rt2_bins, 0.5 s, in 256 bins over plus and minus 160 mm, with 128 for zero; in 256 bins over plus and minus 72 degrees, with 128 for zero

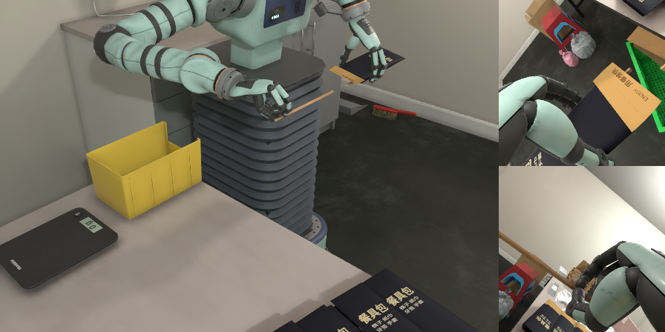R 492 -473 288, 64 20 -74, 75 3 66, 0, tips 15 31 90, 16 44 91, 5 37 54. L 479 -200 306, -21 1 -98, -98 -7 21, 68, tips 13 1 105, 18 -79 105, 4 -80 105. Camera 1056 -1166 737, -59 61 -53, 73 69 -1

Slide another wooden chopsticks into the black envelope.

0 129 133 136 128 128 128 255 128 128 128 128 128 128 128 128 128 128 128 128 128 128 128 85 128 128 128 128 128 128 128 128 128
